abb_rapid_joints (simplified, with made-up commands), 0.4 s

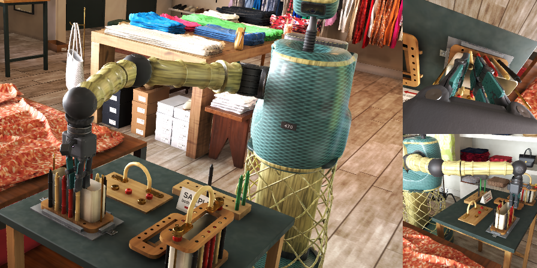R joints 100 39 81 54 98 92 27, 967 -429 141, 0 0 -100, -20 -98 0, 14. Torso joints 539. Base. Camera 2037 277 801, -88 -30 -36, -36 93 10
MoveAbsJ [99.5,38.6,81.0,53.9,97.9,91.9,26.6], v10, fine, tool0;
g_MoveTo 13.9;
Set_torso [539.0];
Set_base [0.0,0.0,0.0];

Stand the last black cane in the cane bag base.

MoveAbsJ [100.1,38.4,81.0,53.8,98.1,92.4,26.6], v30, fine, tool0;
g_MoveTo 21.1;
